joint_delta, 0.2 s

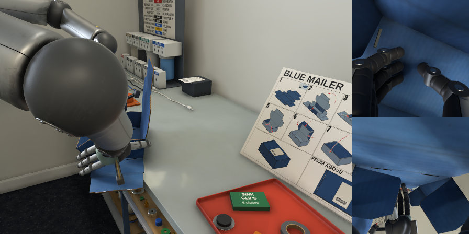R joints 71 51 -118 114 -6 -5 -43, 439 -35 827, 21 75 -63, -98 14 -16, 126, tips 0 -101 125, 23 102 129, 0 102 129, -23 100 130. L joints 80 29 -103 102 -71 -26 -109, 518 114 825, 23 2 -97, -1 -100 -2, 20, tips 0 20 145, 23 -18 146, 0 -18 147, -23 -17 146. Torso joints 757. Base. Camera 254 -783 1265, 43 82 -39, 89 -46 0

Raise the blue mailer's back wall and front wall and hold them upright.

R495500498512507476489500t500495495i500500500m500500500r500502498 L489507493500521484488499t500500500i500500500m500500500r500482506 T499 B500500500
